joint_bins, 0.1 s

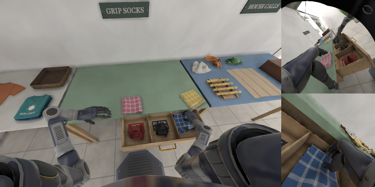R joints 81 5 -26 62 69 -49 -95, 412 -437 698, 35 0 -94, 94 0 35, 24, tips 15 27 124, 21 67 125, 4 65 125, -13 67 121, -28 69 109. L joints 57 15 -28 91 73 -115 -86, 370 209 918, 6 -42 -91, -11 90 -42, 96, tips 15 18 120, 21 -108 123, 4 -112 122, -12 -113 118, -28 -110 98. Torso joints 637. Base. Camera 107 -10 1491, 61 -7 -79, -12 -99 0

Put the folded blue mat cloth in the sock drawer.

129 126 129 133 125 126 131 64 128 128 128 128 128 128 128 128 128 128 128 128 128 128 128 128 128 128 128 128 128 128 255 128 128 128 128 128 128 128 128 128 128 128 128 128 128 128 128 128 128 128
